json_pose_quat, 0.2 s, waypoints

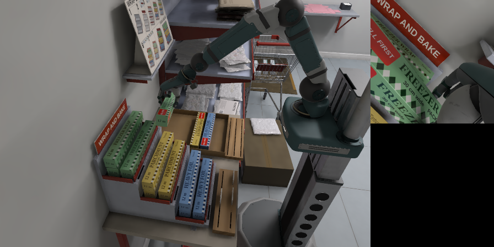R 663 84 1217, 11 4 -99, 99 7 11, 27, tips 15 18 124, 15 74 126, 6 44 63. Base. Camera 407 986 1845, 15 -77 -62, -98 -19 -1
{"arm": {"position": [0.663, 0.084, 1.217], "rotation": [0.024, 0.680, 0.731, 0.052], "gripper": 0.027, "thumb": [0.015, 0.018, 0.124], "index": [0.015, 0.074, 0.126], "middle": [0.006, 0.044, 0.063]}, "base": [0.000, 0.000, 0.000]}

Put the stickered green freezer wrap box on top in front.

{"arm": {"position": [0.685, 0.129, 1.247], "rotation": [-0.005, 0.684, 0.726, 0.066], "gripper": 0.011, "thumb": [0.016, 0.031, 0.122], "index": [0.017, 0.060, 0.123]}}
